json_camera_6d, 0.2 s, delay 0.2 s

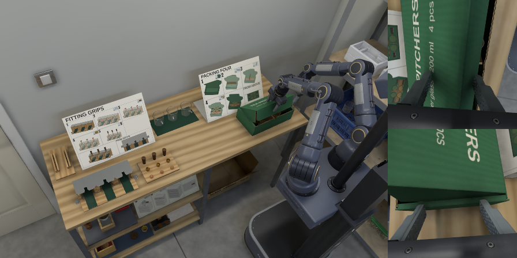R 574 -185 1974, -48 73 48, -49 -68 54, 80. L 450 -140 1849, -14 48 86, 45 81 -38, 62. Base. Camera 2323, 5 -64 -77
{"right": {"position": [0.574, -0.185, 1.974], "rotation": [-0.723, -0.022, -0.690, -0.492, -0.685, 0.538], "gripper": 0.080}, "left": {"position": [0.450, -0.140, 1.849], "rotation": [0.881, -0.339, 0.331, 0.453, 0.806, -0.380], "gripper": 0.062}, "base": [0.000, 0.000, 0.000]}

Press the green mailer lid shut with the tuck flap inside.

{"right": {"position": [0.572, -0.181, 1.978], "rotation": [-0.727, -0.018, -0.687, -0.490, -0.687, 0.537], "gripper": 0.080}, "left": {"position": [0.451, -0.133, 1.855], "rotation": [0.881, -0.339, 0.330, 0.440, 0.843, -0.309], "gripper": 0.061}, "base": [0.000, 0.000, 0.000]}
